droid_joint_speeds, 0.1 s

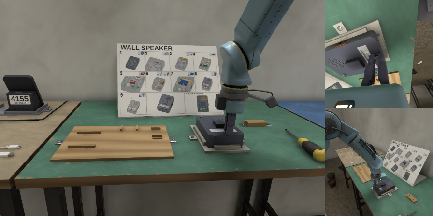R joints 17 31 7 115 -17 41 -86, 505 -96 863, -1 0 -100, -93 36 0, 8. Torso joints 459. Base. Camera 79 264 1091, 89 -34 -31, -35 -94 3

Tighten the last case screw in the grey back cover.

[-0.42, 0.00, -0.54, -0.02, 0.53, 0.03, 1.68, 0.92, 0.000, 0.000, 0.000, 0.00]
